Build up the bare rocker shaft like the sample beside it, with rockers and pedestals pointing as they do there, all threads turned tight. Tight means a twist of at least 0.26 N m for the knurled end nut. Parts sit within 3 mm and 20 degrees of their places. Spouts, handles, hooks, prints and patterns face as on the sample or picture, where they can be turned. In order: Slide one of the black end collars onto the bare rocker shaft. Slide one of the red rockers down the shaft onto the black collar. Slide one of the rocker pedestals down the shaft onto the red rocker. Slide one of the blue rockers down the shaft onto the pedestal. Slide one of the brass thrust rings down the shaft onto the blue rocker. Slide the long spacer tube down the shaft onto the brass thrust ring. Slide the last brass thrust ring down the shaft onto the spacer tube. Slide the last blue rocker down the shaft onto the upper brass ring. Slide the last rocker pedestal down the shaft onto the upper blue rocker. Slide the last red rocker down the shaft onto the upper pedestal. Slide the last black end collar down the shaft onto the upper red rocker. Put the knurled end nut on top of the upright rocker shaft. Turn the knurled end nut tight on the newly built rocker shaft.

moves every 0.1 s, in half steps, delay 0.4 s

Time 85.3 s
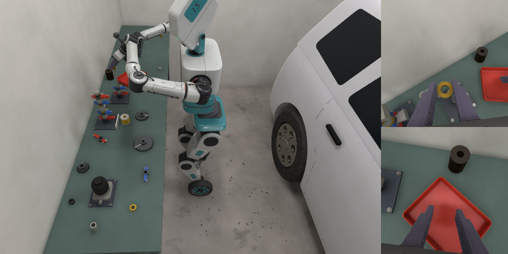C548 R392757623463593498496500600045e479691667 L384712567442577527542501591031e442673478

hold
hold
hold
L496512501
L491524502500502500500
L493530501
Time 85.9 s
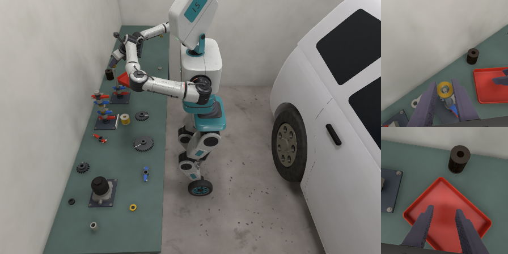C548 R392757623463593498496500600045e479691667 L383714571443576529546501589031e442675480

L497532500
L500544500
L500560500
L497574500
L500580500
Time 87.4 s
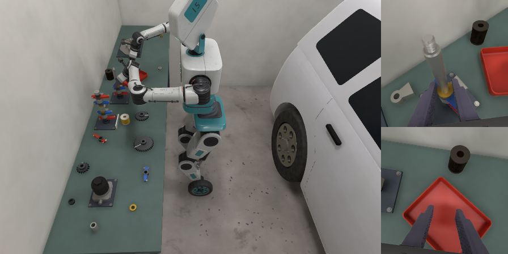C548 R392757623463593498496500600045e479691667 L382754571443576530547500589031e441696479

hold
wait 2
L516480491
L535462480e498472470
L548456458500498500500e499464453
L552458438499494498500e503468439
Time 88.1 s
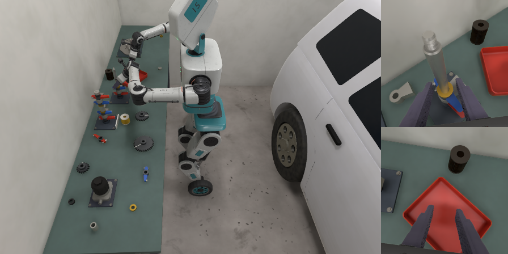C548 R392757623463593498496500600045e479691667 L382755571443577530547500589047e441696479

L542464418499492498500
L527468404499488498500
L519472398499486498500
L517476395499486498500
L513476393499486498500
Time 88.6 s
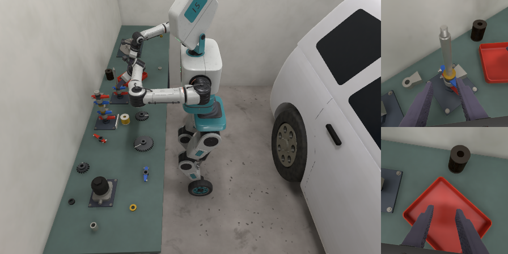C548 R392757623463593498496500600045e479692667 L393744557442576528543500590047e441689464

L510476393499486498500e538480419
L510478393499486496500
L508478391500486497500
L504478393499486498500
L503478394499486498500
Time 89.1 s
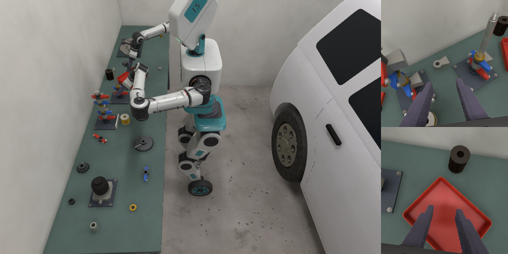C548 R392757623463593498496500600045e479692667 L398737529439577520532500595047e449685441

L500478394499486498500e562486437
L496480392499484498500
L493482395499484498500
L487482394499486498500
L483482393499486498500
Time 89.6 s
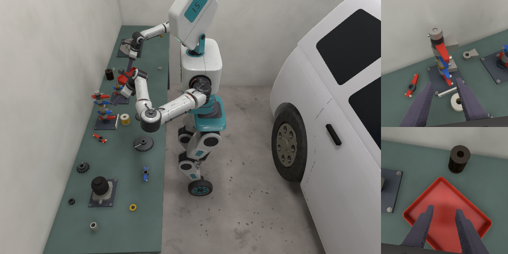C548 R392757623463593498496500600045e479691667 L399730499438578512519500598047e465683420

L481484394499486498500
L477484395499486498500
L473486396499486498500
L468488397500486500500e529498488
L466488397500486500500e522498491
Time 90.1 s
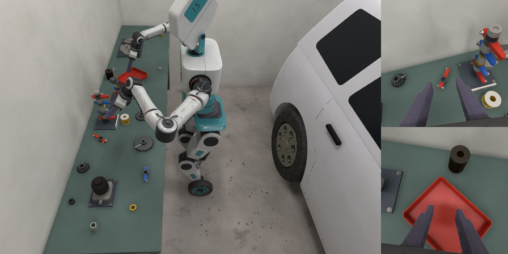C548 R392757623463593498496500600045e479691667 L395725469438579503505500600047e482683408

L466490397500486500500e516500494
L467494399500486500500e510500496
L473498396498484501500e510498496
L479504394498484501500
L484512394498486501500
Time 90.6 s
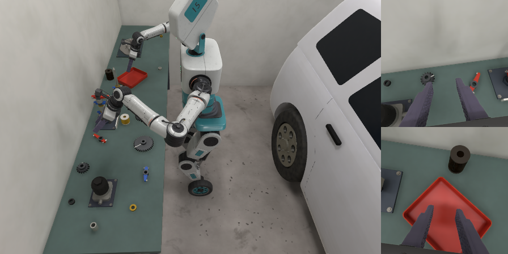C548 R392758623463593498496500600045e479692667 L386722441439579496492500600047e490684404

L491518393500484500500
L500524394498484501500
L508530397498484501500
L516536400498484501500
L522542404498486501500
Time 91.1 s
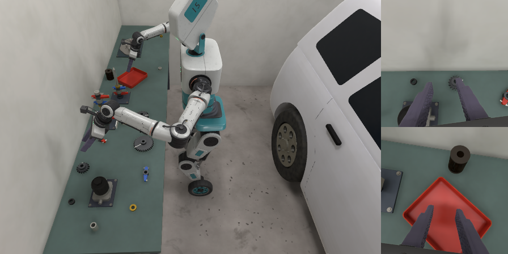C548 R392757623463593498496500600045e479691667 L381724411440579487478500598047e493685403

L529548408498486501500
L534550412500486503500
L537554415500486503500
L539556418498486501500
L541558419497486503500
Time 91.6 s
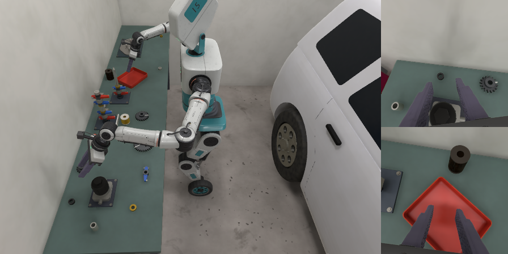C548 R392757623463593498496500600045e479691667 L386735384442579478465500594047e500688401

L538558419497486503500
L536560420498488501500
L532562424498488501500
L521556439498490501500
L510546460500494500500
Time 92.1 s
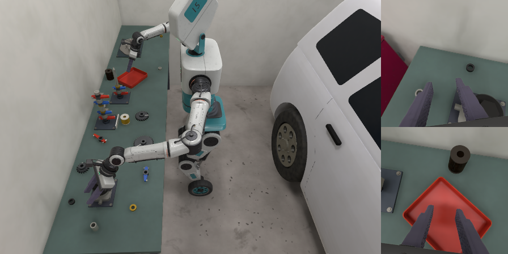C548 R392757623463593498496500600045e479691667 L396750360444577470453500588047e506691400

L504528478
hold
hold
hold
L493520495e484500503
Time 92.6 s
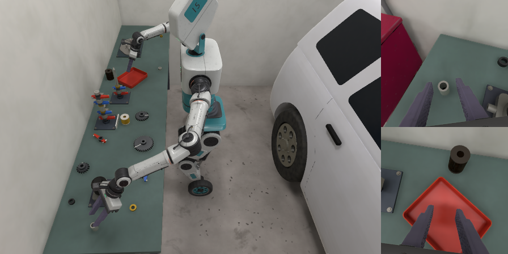C548 R392757623463593498496500600045e479691667 L401764346446577466447500585047e504693400

L488540492
L484546490
L486544491
L491530492
L493518495
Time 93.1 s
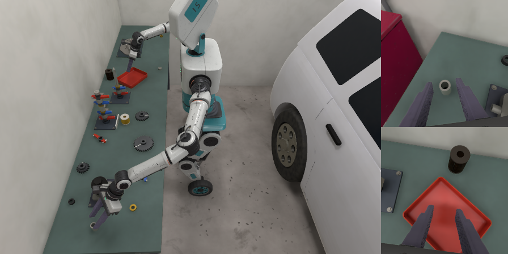C548 R392757623463593498496500600045e479691667 L400768345446577466447500585047e500694401

hold
hold
L500500500498500501460
L500500500498500501460
L500500500500500500460
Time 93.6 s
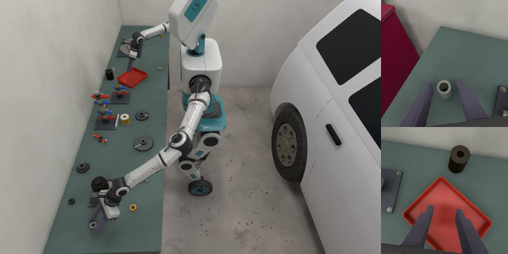C548 R392757623463593498496500600045e479691667 L398776343446577466446500584047e494698403

hold
L500500500500500500461
hold
hold
hold
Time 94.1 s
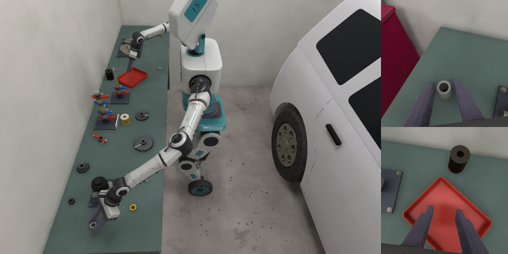C548 R392757623463593498496500600045e479691667 L398776343446576465446500584025e495698403

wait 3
L494476511500502500500
L486452523500504500500
L472434541500508500500
L459430560501514502500
L453432571500516503500
L453438576498516501500
